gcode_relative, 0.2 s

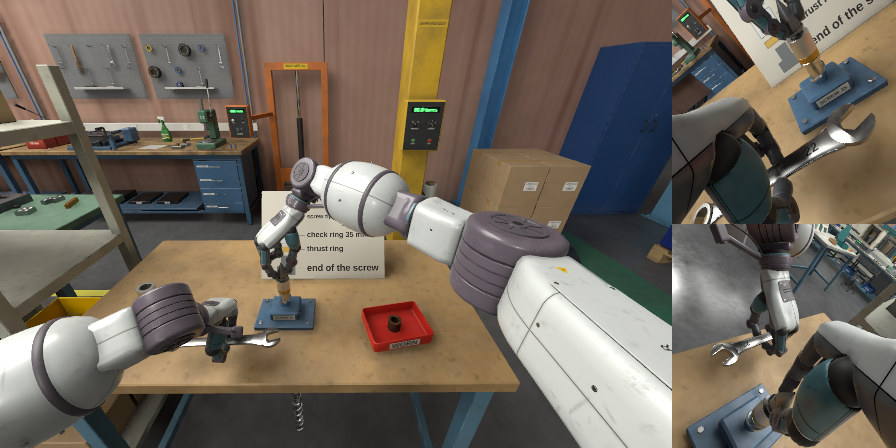R 748 235 161, 0 -2 -100, -63 77 -2, 6, tips 22 40 152, 24 77 154, 9 55 79. L 593 326 51, 1 5 -100, -98 -20 -2, 6, tips 25 -39 132, 26 -77 135, 9 -55 79. Base. Camera 215 13 592, 88 13 -47, 14 -99 0

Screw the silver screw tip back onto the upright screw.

T1 G91 G1 X0.5 Y-0.2 Z0.3 A0.2 B0.2 C-19.3 S0.0
T1 M100 (thumb) 1.2 5.3 -3.1
T1 M100 (index) 1.5 -5.2 -3.1
T2 G91 G1 X0.0 Y0.0 Z0.0 A0.0 B0.0 C0.0 S0.0
